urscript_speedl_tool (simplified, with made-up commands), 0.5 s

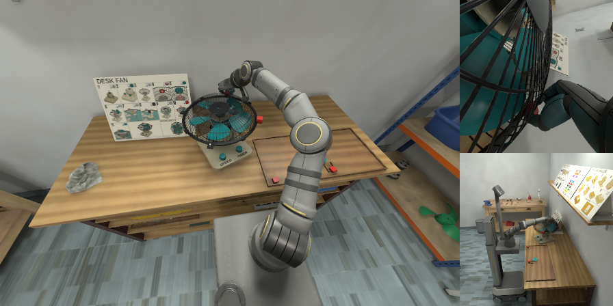R -13 406 669, 9 80 59, -98 -2 18, 7, tips 11 26 104, 13 53 105, 6 37 52. Base. Head -9 53. Camera 607, 0 79 61, 100 0 0

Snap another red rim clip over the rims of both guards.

speedl(in_tool([0.005, 0.001, 0.006, 0.00, 0.00, 0.00]), a=5)
rq_move(255)
set_thumb([-0.002, 0.001, -0.002])
set_index([0.000, 0.000, 0.000])
set_middle([0.000, 0.000, 0.000])
set_base([0.000, 0.000, 0.000])
set_head([0.00, 0.00])
